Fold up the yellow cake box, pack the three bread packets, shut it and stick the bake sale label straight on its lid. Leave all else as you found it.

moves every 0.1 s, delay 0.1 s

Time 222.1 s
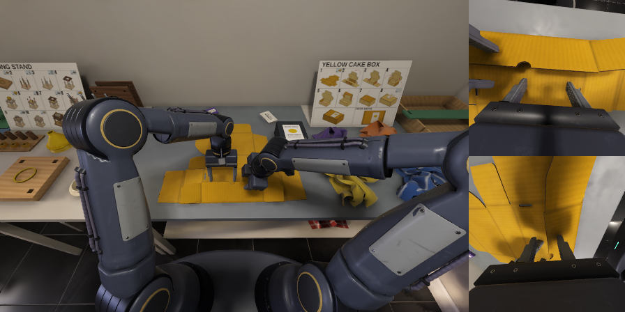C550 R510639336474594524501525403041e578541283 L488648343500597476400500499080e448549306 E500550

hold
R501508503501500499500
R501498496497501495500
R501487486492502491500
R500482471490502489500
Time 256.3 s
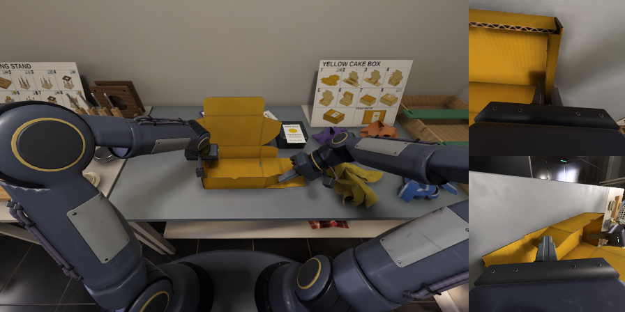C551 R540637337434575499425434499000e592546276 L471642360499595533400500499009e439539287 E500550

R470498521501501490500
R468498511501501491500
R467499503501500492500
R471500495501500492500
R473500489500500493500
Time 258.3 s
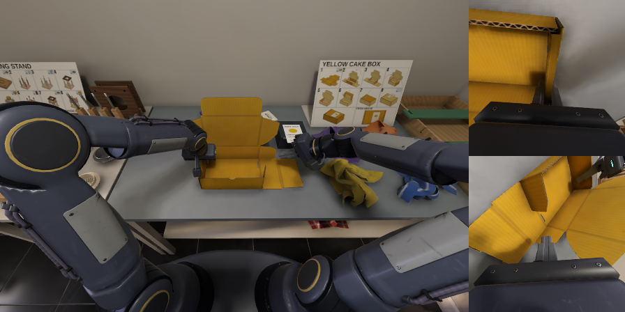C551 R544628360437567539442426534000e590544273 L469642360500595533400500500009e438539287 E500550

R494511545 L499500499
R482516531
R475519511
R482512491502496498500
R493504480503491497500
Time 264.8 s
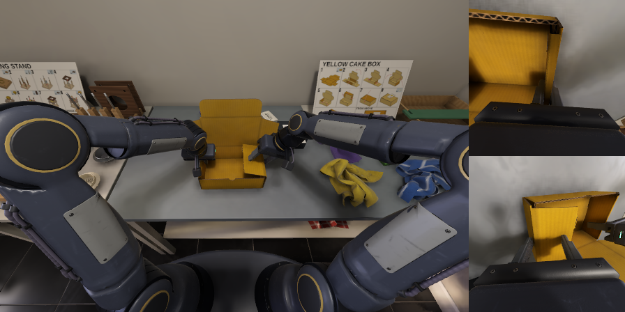C551 R521630352458588519409459490058e576540279 L469642360499595533400500499009e438539286 E500550

R500514509506504484490
R503513508506505484500
R503513508506505485493
R504515509506504487500
R502518510507504488497
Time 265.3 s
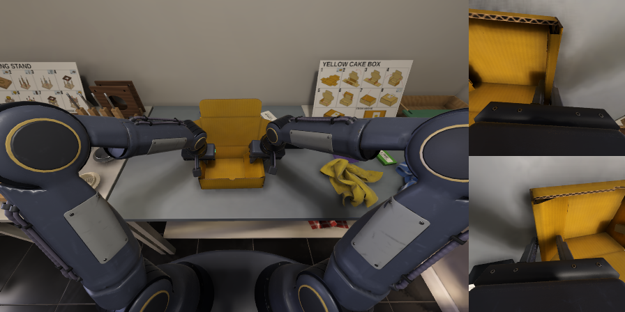C551 R522636356485594529401486495036e566539284 L469642360499594533400500498009e439539287 E500550

R503517511506504491500
R502514511505502494497
R504508502503501497500
R505502492502501499470
R506498491
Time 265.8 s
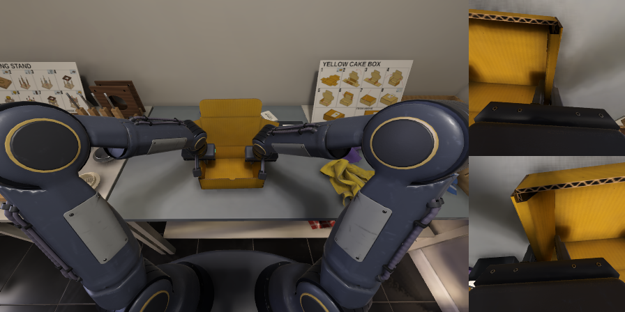C551 R523644361499592538400500499030e556539288 L469642360500594533400500499009e439539286 E500550

R506498495
R503498498
hold
hold
hold
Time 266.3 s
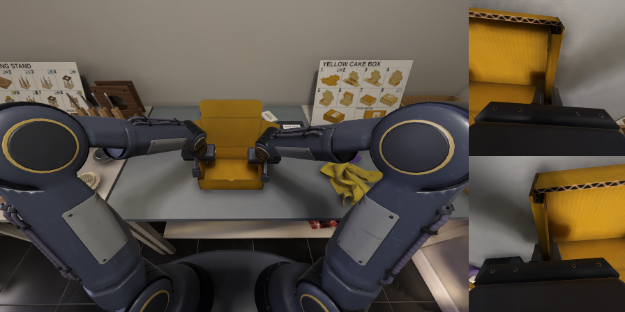C551 R525643359500592539400500500009e558538286 L469642360500594533400500500009e438539286 E500550

R499501498501499500508
R499504498502498500500
R499506498503498500500
R500510499505499500500
R500512499505499500508
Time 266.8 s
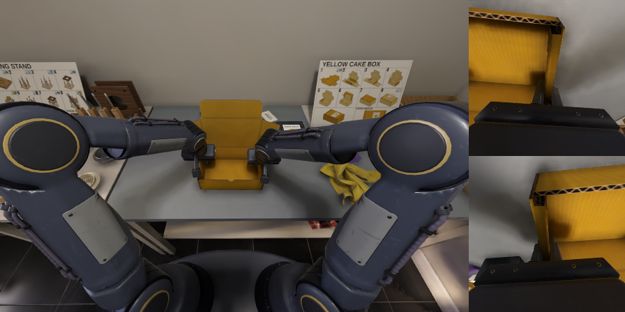C551 R525644360500591542400500500010e557538286 L469642360500594533400500500009e438539286 E500550

R500512498503499500500
hold
R500505498501499500508
R500505498501499500500
hold
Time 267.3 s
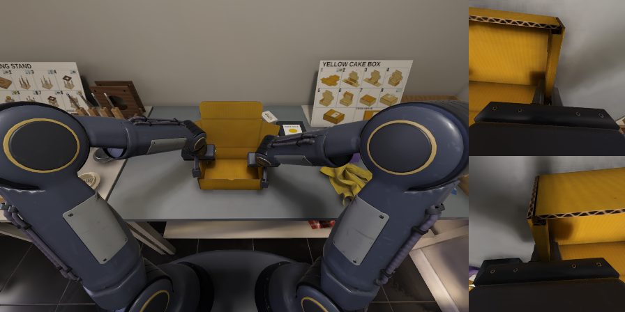C551 R525646359500589545400500499010e554538286 L469642360500594533400500500009e438539287 E500550

hold
hold
R500502499501500500518 L500500500500499500519
R500499499
hold
R500496499501499500500 L500498499
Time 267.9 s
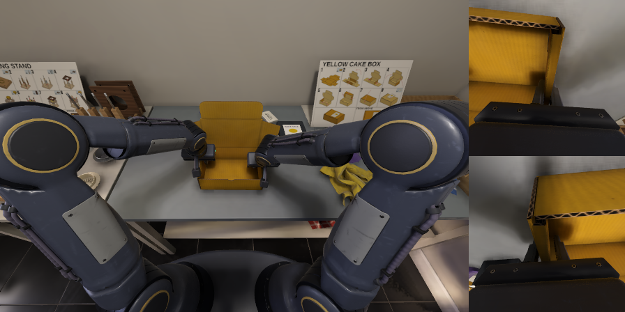C551 R525646359500590544400500500028e554538286 L469642360500594533400500500009e438539286 E500550

R500481495494500500500 L501485492499499500500
R500462490487500500500 L502470484497499500500
R499453480483500500500 L502462477493499500500
R498456474483499500500 L501466475489500500500
R498472480489499500500 L501479483
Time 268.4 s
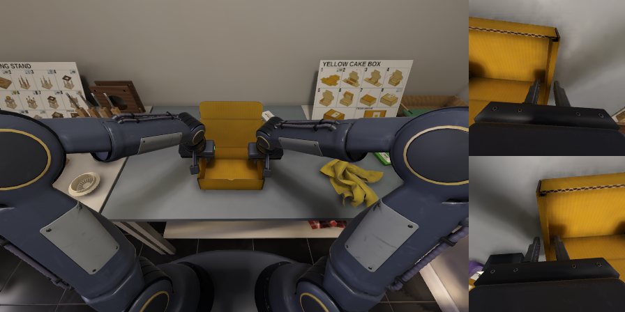C551 R525634355500595530400500499028e562537281 L470632354500596528400500499028e435537279 E500550

R499490492495500500500 L501492493496500500500
L500499498
R500500499500500500472 L499500499500500500472
L500500499
hold
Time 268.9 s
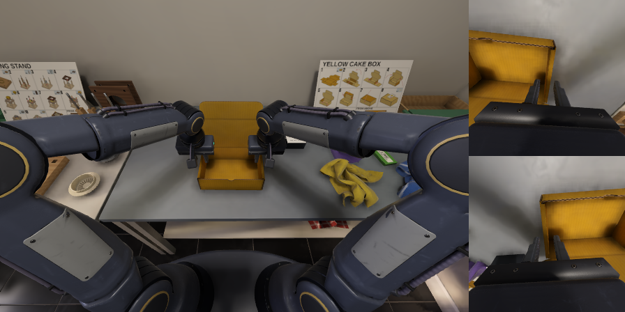C551 R525627350500598521400500499028e564537279 L470627350500598521400500499028e433536276 E500550

hold
hold
hold
R501500499 L500500499
R501504500 L499504499
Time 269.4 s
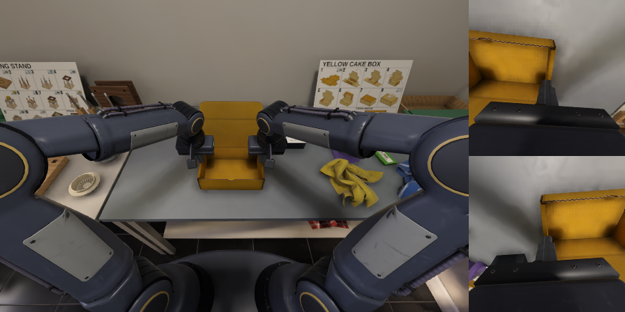C551 R525627350500598521400500498000e564537279 L470627350500598521400500499000e433536277 E500550

R501509500 L499509499
R501511499 L499511500
R500510499 L499510499
R501510499 L499510499
hold
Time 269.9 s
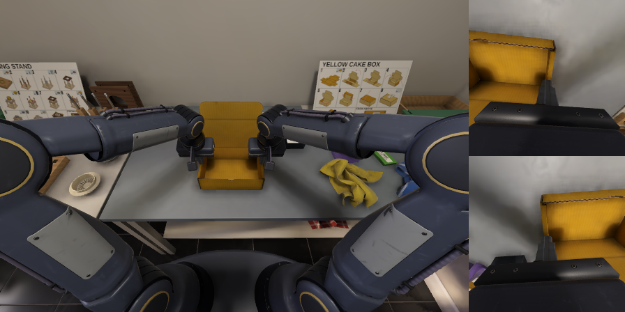C550 R525629351500598522400500498000e564537281 L470629351500598522400500499000e434537278 E500550

R501509499
hold
hold
R504496497 L495496498
R509483494499501500540 L491483494499500501540
